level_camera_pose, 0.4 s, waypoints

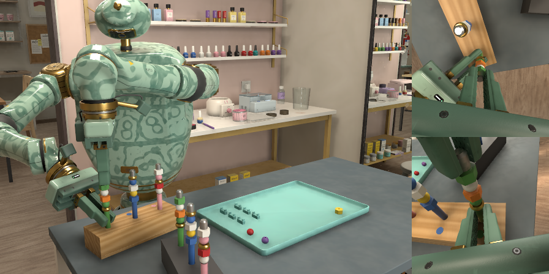R -207 342 741, 73 50 -46, -53 0 -85, 10. L -202 253 737, 0 100 1, 17 1 -99, 11. Base. Camera 410, 0 23 97, 100 1 0
R448586435573550454447500415010 L449563434500600501517501401011 B500500500

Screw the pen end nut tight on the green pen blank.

R448586435573550454447499415009 L449563434500600501434500425000
